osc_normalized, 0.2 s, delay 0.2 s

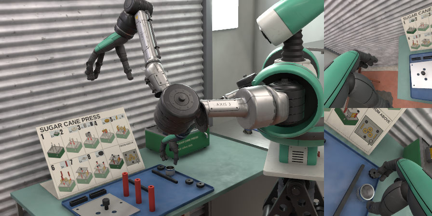R 488 -244 74, 0 1 -100, 86 -52 0, 53, tips 15 13 124, 24 81 125, 7 81 126, -10 40 66, -21 39 59. L 505 208 526, 0 0 -100, -100 0 0, 96, tips 15 12 123, 21 -106 124, 4 -106 125, -13 -107 122, -28 -104 102. Base. Camera -29 1253 739, 33 -91 -26, -94 -33 -4

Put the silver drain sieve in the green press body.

[0.002, 0.004, -0.020, 0.000, 0.000, 0.000, -0.10, 0.000, 0.000, 0.000, 0.000, 0.000, 0.000, 0.000, 0.000, 0.000, 0.000, 0.000, 0.000, 0.000, 0.000, 0.000, 0.000, 0.000, 0.000, 0.000, 0.000, 0.000, -1.00, 0.000, 0.000, 0.000, 0.000, 0.000, 0.000, 0.000, 0.000, 0.000, 0.000, 0.000, 0.000, 0.000, 0.000, 0.000, 0.000, 0.000, 0.000]
